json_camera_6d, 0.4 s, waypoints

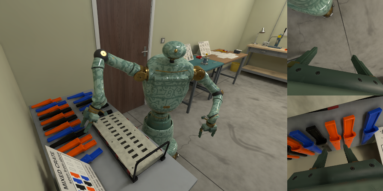R -375 205 912, -49 87 6, 65 41 -64, 52. L 539 346 1250, -5 87 49, 99 -3 16, 110. Base. Camera 1515, 6 -87 -49
{"right": {"position": [-0.375, 0.205, 0.912], "rotation": [0.586, 0.274, 0.763, 0.649, 0.406, -0.644], "gripper": 0.052}, "left": {"position": [0.539, 0.346, 1.250], "rotation": [-0.159, -0.496, 0.854, 0.986, -0.032, 0.165], "gripper": 0.110}, "base": [0.000, 0.000, 0.000]}

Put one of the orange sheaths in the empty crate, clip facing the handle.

{"right": {"position": [-0.380, 0.268, 0.947], "rotation": [0.577, 0.288, 0.764, 0.649, 0.406, -0.644], "gripper": 0.052}, "left": {"position": [0.539, 0.346, 1.250], "rotation": [-0.159, -0.497, 0.853, 0.986, -0.031, 0.165], "gripper": 0.110}, "base": [0.000, 0.000, 0.001]}
